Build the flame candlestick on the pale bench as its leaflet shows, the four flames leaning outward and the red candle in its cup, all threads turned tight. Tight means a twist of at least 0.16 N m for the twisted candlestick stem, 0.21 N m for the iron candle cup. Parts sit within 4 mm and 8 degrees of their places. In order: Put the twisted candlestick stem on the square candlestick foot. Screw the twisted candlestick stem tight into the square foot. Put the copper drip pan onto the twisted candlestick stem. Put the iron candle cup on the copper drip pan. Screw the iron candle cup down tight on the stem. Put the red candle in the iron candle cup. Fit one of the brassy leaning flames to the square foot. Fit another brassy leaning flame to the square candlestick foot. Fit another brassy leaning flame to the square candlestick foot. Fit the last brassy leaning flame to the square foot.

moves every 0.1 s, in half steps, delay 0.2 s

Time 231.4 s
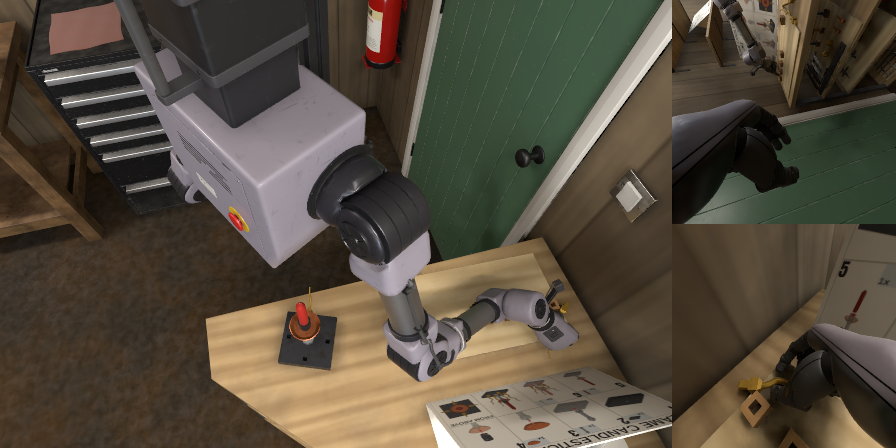C559 R643771340541578548560517422009t515529624i522564626m505543574r489540566l473538559e538703306 L517734463570553547444501583033t515477624i523430625m505430625r489460566l473462559e413705406

Ri500501500
Ri500502500
Rt500501500i500499500
Rt500505500i500496500
hold
Rt500504500i500495500
Rt500504500i500495500
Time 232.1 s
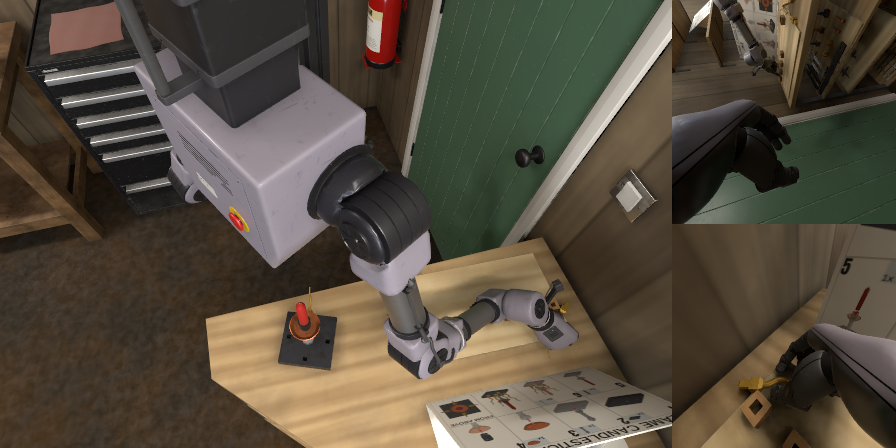C559 R643771340541578548560517421006t515532624i522561626m505543574r489540566l473538559e538703306 L517734463570553547444501583033t515477624i523430625m505430625r489460566l473462559e413705406

Rt500504500i500495500
Rt500504500i500494500
Rt500501499i500498499
Rt501509497i499490496m500500499r500500499l500500499
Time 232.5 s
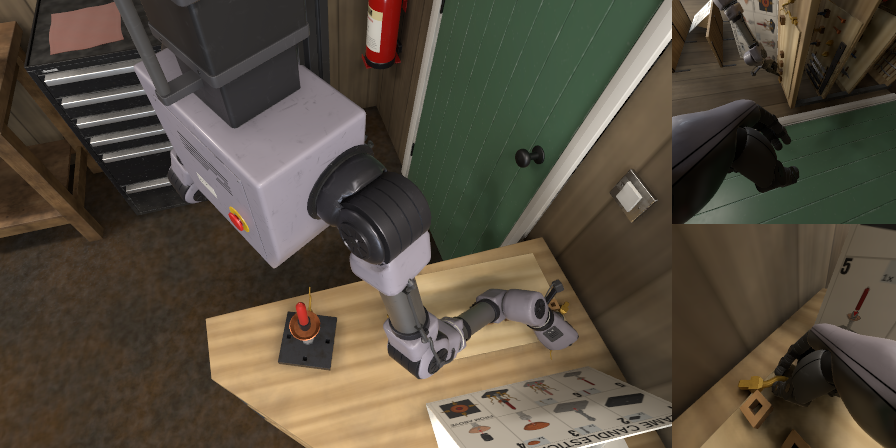C559 R643771340541578548560517421000t515536625i521557626m505543574r489540566l473538559e538703306 L517734463570553547444501583033t515477624i523430625m505430625r489460566l473462559e413705406

Rt502518493i499482491m500500497r500500497l500500497
R500500500t502524490i498478488
R500494500i498479489m500500497r500500497l500500498
R500488500m500500497r500500497l500500498
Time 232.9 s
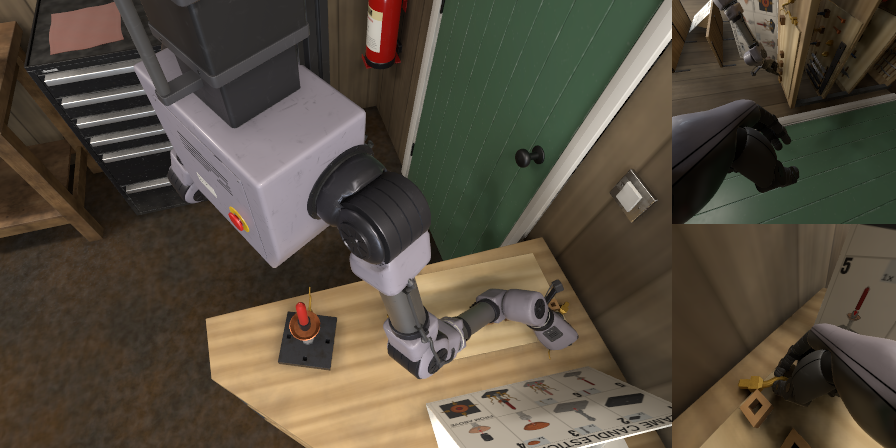C559 R643771340541578548560517421000t515537624i521554625m505543572r489540564l473538557e538703306 L517734463570553547444501583033t515477624i523430625m505430625r489460566l473462559e413705406

R499480498t504517493i499485493m500500497l500500498
R500476500t503508498i499490496m500500497r500500497l500500498
R500476500t504505499m500500497r500501497l500501498
R500480500t504492504i501506503m500500506r500500506l500500505
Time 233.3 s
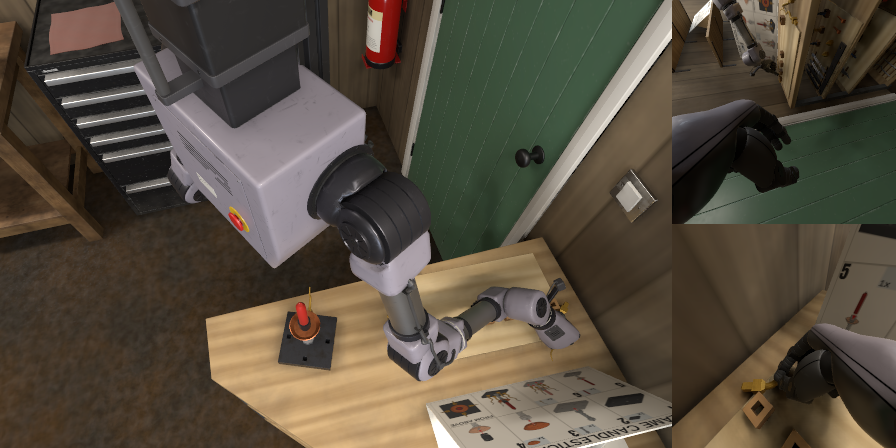C559 R643768340541578548559517421000t512546620i520547622m505543568r489540560l473538555e538703304 L517734463570553547444501583033t515477624i523430625m505430625r489460566l473462559e413705406

R500488500t504497503i500503503
Rt503499502i500501502
Rt502505499i500494498
Rt501508497i499491496m500501500r500500499l500500499
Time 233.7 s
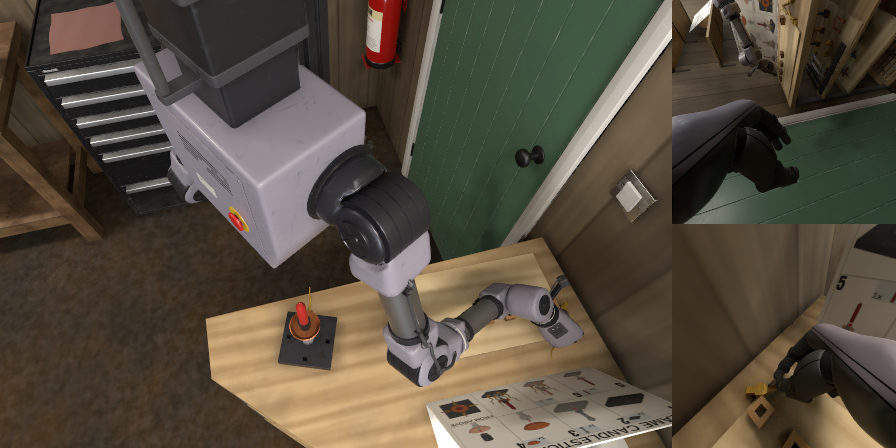C559 R643765340541578548559517421000t514540624i521553626m505543573r489540565l473538559e537703303 L517734463570553547444501583033t515477624i523430625m505430625r489460566l473462559e413705406

R504496504500498504500t501502498i500498498r500500499l500500499
R511494513498496510500t501494500i501512502r500500501l500499500
R517492521499494516500t502490500i502516501m500500501r500500501l500500501
R520494526499492521500l500500501
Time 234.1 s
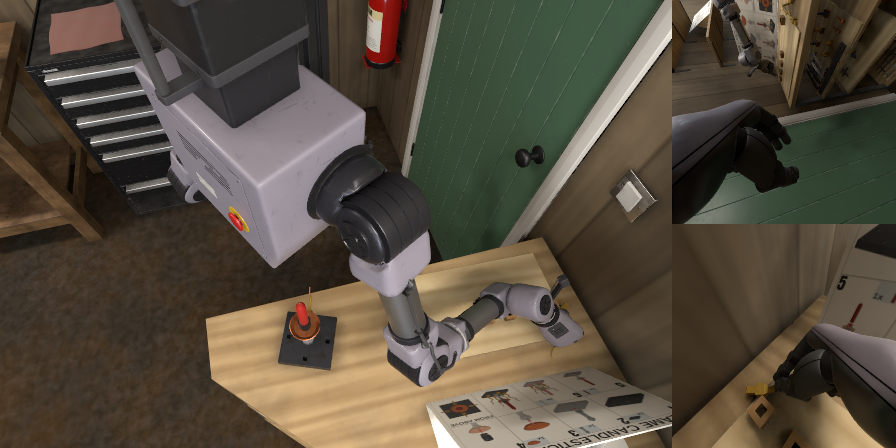C559 R643764341538579548560518422000t514539624i520548625m505544573r489540565l473538558e539702304 L517734463570553547444501583033t515477624i523430625m505430625r489460566l473462559e413705406

R524496530498490523500t500494500
R522502531498490523500i500503499
R519504529498492523500
R515508521498492519500
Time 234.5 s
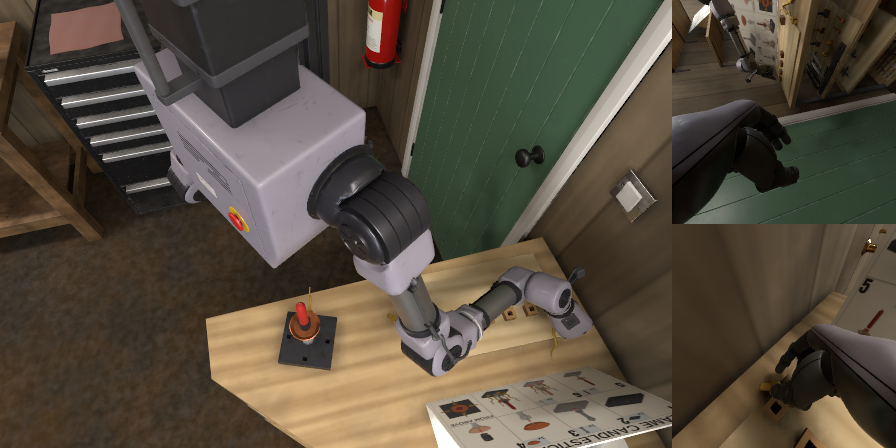C559 R647763347523584549561527426009t515530624i522563626m505544574r489540566l473538559e548701310 L517734463570553547444501583033t515477624i523430625m505430625r489460566l473462559e413705406

R511512513499494512500
R505516506
R499516503
R498518501
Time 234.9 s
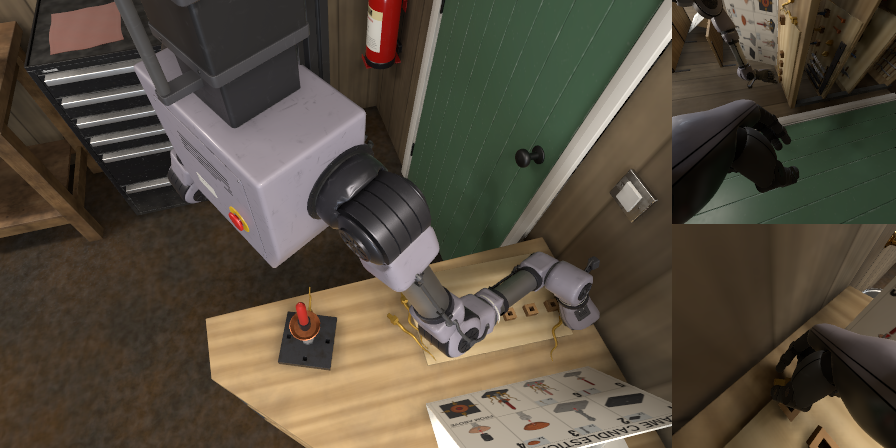C559 R650766351511586550561533428009t515530624i522563625m505544574r489540566l473538559e554699316 L517734463570553547444501583033t515477624i523430625m505430625r489460566l473462559e413705406

R502516499
R502514499
R500510500
hold
